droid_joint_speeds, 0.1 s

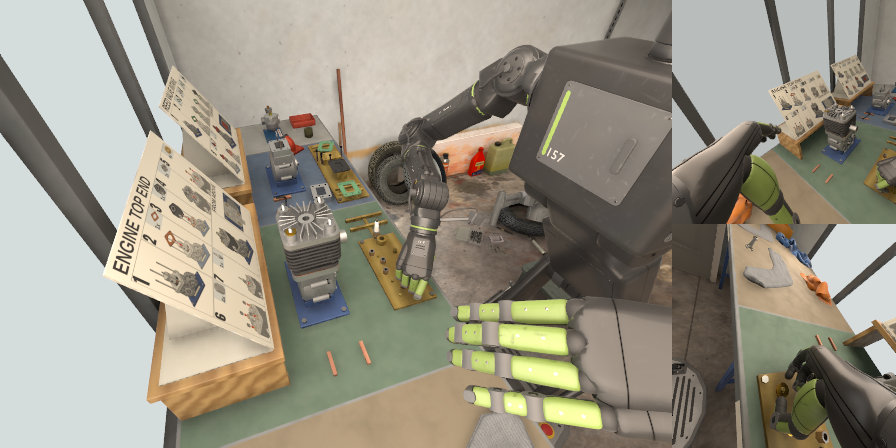R joints 23 47 -64 128 28 -58 21, 307 -75 13, -1 0 -100, 62 78 0, 15, tips 17 26 107, 17 69 108, 6 43 74, -10 40 66, -22 39 59. L joints 81 87 -64 123 112 -47 15, 411 231 359, 4 -51 -86, -88 38 -27, 96, tips 8 30 114, 22 -117 119, 4 -118 124, -14 -119 117, -38 -123 85. Torso joints 459. Base. Camera 610 320 623, -20 -73 -65, -95 30 -4

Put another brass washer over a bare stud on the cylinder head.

[0.00, 0.00, 0.00, 0.00, 0.00, 0.00, 0.00, 0.89, 0.010, 0.051, 0.000, 0.009, -0.046, 0.008, 0.000, 0.000, 0.000, 0.000, 0.000, 0.000, 0.000, 0.000, 0.000, 0.00, 0.00, 0.00, 0.00, 0.00, 0.00, 0.00, 0.00, 0.000, 0.000, 0.000, 0.000, 0.000, 0.000, 0.000, 0.000, 0.000, 0.000, 0.000, 0.000, 0.000, 0.000, 0.000, 0.000, 0.000, 0.000, 0.00]
